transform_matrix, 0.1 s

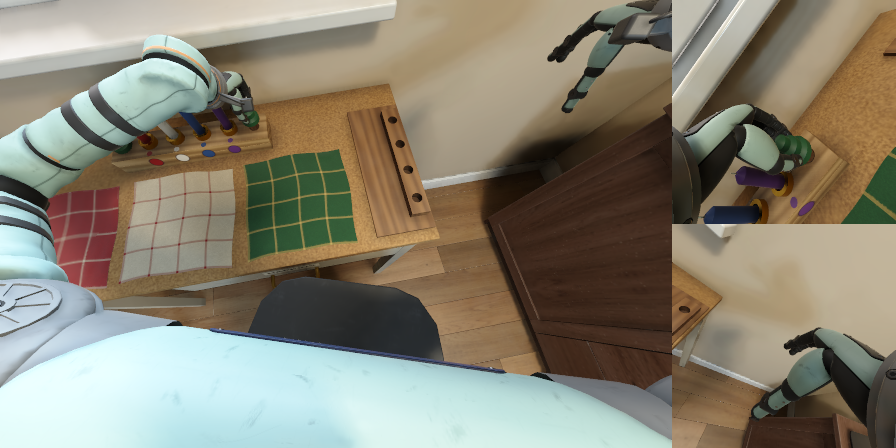R 519 -280 984, 0 0 -100, 100 0 0, 81, tips 13 -10 103, 18 89 104, 3 90 105. L 532 262 851, 5 -1 -100, -99 -11 -5, 24, tips 13 -21 105, 18 -58 105, 3 -56 105. Base. Head 7 59. Camera 167 9 1259, 31 6 -95, 12 -99 -3
right matrix: 0.000 1.000 -0.002 0.519 1.000 0.000 0.000 -0.280 0.000 -0.002 -1.000 0.984; gripper: 0.081; thumb: 0.013 -0.010 0.103; index: 0.018 0.089 0.104; middle: 0.003 0.090 0.105
left matrix: 0.113 -0.992 0.048 0.532 -0.994 -0.113 -0.006 0.262 0.011 -0.047 -0.999 0.851; gripper: 0.024; thumb: 0.013 -0.021 0.105; index: 0.018 -0.058 0.105; middle: 0.003 -0.056 0.105
base: 0.000 0.000 0.000
head: 0.127 1.033

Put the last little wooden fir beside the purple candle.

right matrix: 0.000 1.000 -0.001 0.519 1.000 0.000 -0.001 -0.280 -0.001 -0.001 -1.000 0.984
left matrix: 0.113 -0.992 0.049 0.532 -0.994 -0.113 -0.006 0.262 0.011 -0.048 -0.999 0.847; gripper: 0.009; thumb: 0.013 -0.031 0.103; index: 0.018 -0.053 0.104; middle: 0.004 -0.052 0.104
